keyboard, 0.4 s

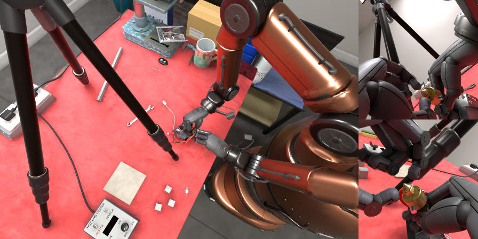R 81 651 227, -12 79 -60, -95 -28 -17, 0, tips 13 45 100, 19 35 103, 4 30 98, -8 37 47. L 103 606 216, -59 65 48, 66 73 -18, 7, tips 15 -25 91, 15 -54 92, 5 -36 62, -8 -34 55. Camera 1466, 6 91 41, 100 -6 0

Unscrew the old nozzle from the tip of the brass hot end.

L> a1 r1 w2 k25 e27 j21
